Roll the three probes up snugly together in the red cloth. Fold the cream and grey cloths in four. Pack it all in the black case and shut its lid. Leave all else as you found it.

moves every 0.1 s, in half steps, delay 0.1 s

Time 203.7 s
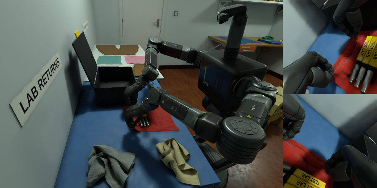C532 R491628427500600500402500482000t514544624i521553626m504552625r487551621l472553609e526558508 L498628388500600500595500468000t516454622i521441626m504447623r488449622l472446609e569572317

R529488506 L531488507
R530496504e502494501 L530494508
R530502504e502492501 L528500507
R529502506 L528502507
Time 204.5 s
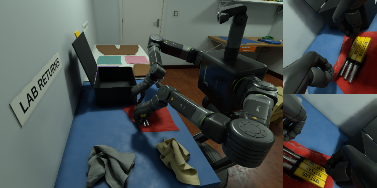C532 R501626428500600500402500481000t514544624i521553626m504552625r487551621l472553609e527556509 L508626391500600500595500468000t516454622i521441626m504447623r488449622l472446609e572571315

L502498501
R498496499 L506498501500502500500
R491494492t501499500i500500499m500502500r500502501l500502500 L514500504500506500500
R482492487t501495501i500502500m500504500r500505501l500505500 L522504506500512500500
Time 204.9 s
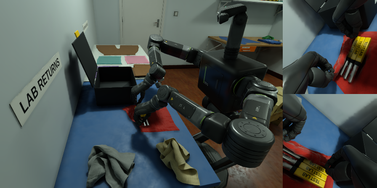C532 R501626428500600500402500481000t514544624i521553626m504552625r487551621l472553609e527556509 L508626391500600500595500468000t516454622i521441626m504447623r488449622l472446609e572571315

R480492483t501489501i500508500m500509500r501509500l500508500 L527506509500514500500
R479492485t500494500i500504500m500504500r500505500l500505500 L525506508500514500500e510498492
R478492489t500492500i500507500m500507500r500508500l500508500 L522506506500512500500
R477492491t500497500i500503500m500502500r500503500l500504500 L518508506500510500500
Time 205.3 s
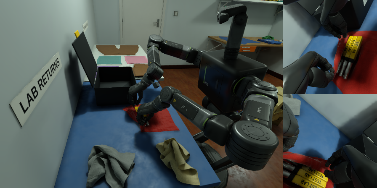C532 R497625425500600500402500481008t515535624i521559625m504559625r488559622l472560609e526556507 L512627392500600500592500460000t516454622i521441626m504447623r488449622l472446609e574572313

R479494492t500492500i500507500m500507500r500507500l500508500 L518508506500508500500m500501500
R479494492t500496500i500503500m500503500r500503500l500503500 L518510506500508500500
R476494493t500492500i500507500m500508500r500508500l500507500 L518510506500508500500i500511496l501501500
R481494493t500493500i500507500m500507500r500507500l500506500 L513508505500508500500
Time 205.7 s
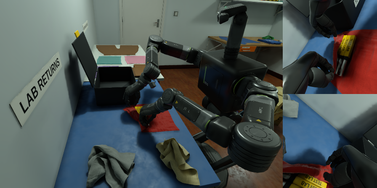C532 R492624423500600501402500481021t515529624i521565625m504565625r487565622l472568609e525556505 L515629393500600500589500454000t516454622i521441626m504447624r488449622l472446609e575572312

R489496496
Rr500502500
hold
hold
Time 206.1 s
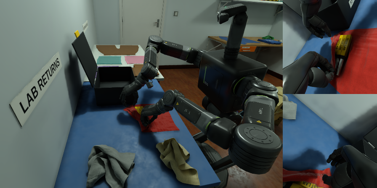C532 R489624422500600500402500481034t515522624i521572625m504572625r487572622l472573609e525557504 L517631393500600500587500451000t516453622i522441626m504447624r488449622l473447609e576573312

L502498501
R501498503t500501500i500499500m500499500r500499500l500499500
R498502508502500501500t501504500i499498500 L504502498500504500500
R494506515506500501500t500501500i500499500r500498500 L507508492500508500500
R492510518510500503500t500502500i500499500 L509514489500512500500
R489510519510500503500t500507499i500496500m500498500l501499500e500494496 L509514489502512501500
